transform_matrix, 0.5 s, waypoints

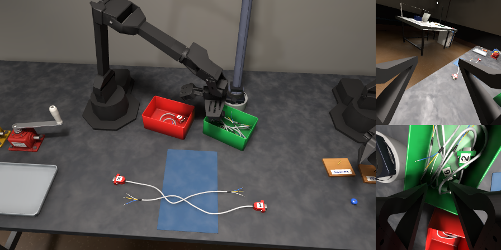R 124 -66 875, -17 15 -97, 98 -10 -19, 35. L 411 284 1003, 63 -77 -13, -75 -64 15, 66. Camera 770 -136 1561, -65 -4 -76, -6 100 1
right matrix: 0.130 0.977 -0.171 0.124 0.983 -0.104 0.152 -0.066 0.130 -0.188 -0.973 0.875; gripper: 0.035
left matrix: 0.199 -0.752 0.629 0.411 -0.002 -0.642 -0.767 0.284 0.980 0.151 -0.130 1.003; gripper: 0.066

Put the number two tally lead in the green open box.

right matrix: 0.017 0.997 -0.071 0.137 0.910 0.014 0.414 -0.062 0.414 -0.071 -0.908 0.946; gripper: 0.063
left matrix: 0.198 -0.752 0.629 0.411 -0.003 -0.642 -0.767 0.284 0.980 0.150 -0.130 1.003
